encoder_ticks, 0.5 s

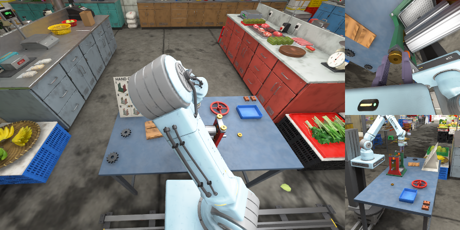R joints -60 37 -66 122 29 60 153, 459 86 247, -1 1 -100, -37 -93 0, 27. Torso joints 595. Base. Head 0 49. Camera 18 185 779, 65 0 -76, 0 -100 0
1361,2466,1301,3431,2373,2733,3792,27,595,0,0,2048,2047,2609

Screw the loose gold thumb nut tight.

1340,2493,1259,3433,2395,2763,3833,42,595,0,0,2048,2046,2609
